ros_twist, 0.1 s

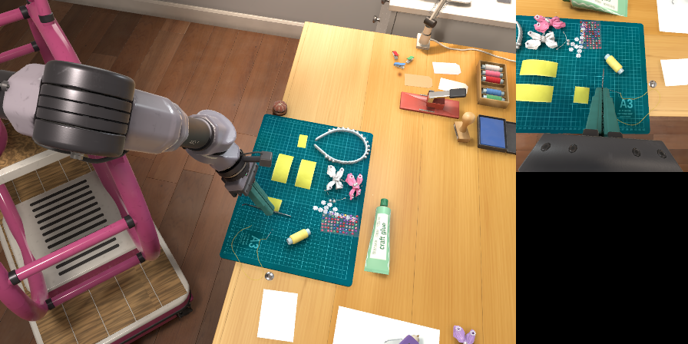R 560 417 58, 39 35 -85, 66 -75 0, 1. Camera 1060 72 1030, -50 31 -81, 52 85 1

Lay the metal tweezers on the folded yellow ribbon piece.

twist: {linear: {x: -0.076, y: 0.081, z: -0.031}, angular: {x: 0.00, y: 0.00, z: 0.00}}
gripper: {position: 0.000}
